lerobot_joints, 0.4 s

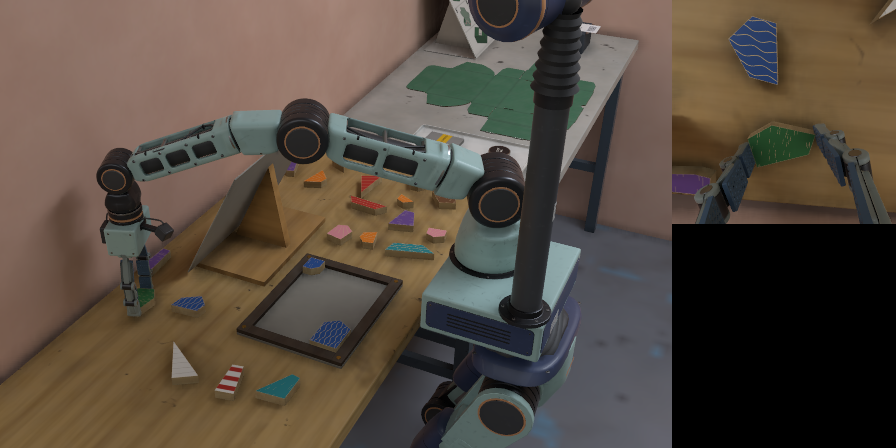R joints -25 66 -1 43 1 71 3, 650 283 31, -1 0 -100, -36 93 0, 71. Torso joints 368. Base. Camera -345 1352 1086, 39 -75 -54, -89 -46 -1
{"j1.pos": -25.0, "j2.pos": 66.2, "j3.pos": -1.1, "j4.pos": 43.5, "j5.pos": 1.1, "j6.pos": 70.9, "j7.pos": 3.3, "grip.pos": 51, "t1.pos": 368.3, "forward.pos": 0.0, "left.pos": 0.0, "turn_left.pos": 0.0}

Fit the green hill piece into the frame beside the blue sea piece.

{"j1.pos": -25.6, "j2.pos": 55.2, "j3.pos": 1.8, "j4.pos": 60.1, "j5.pos": -1.6, "j6.pos": 65.2, "j7.pos": -9.0, "grip.pos": 47, "t1.pos": 368.3, "forward.pos": -0.2, "left.pos": -0.1, "turn_left.pos": 0.0}
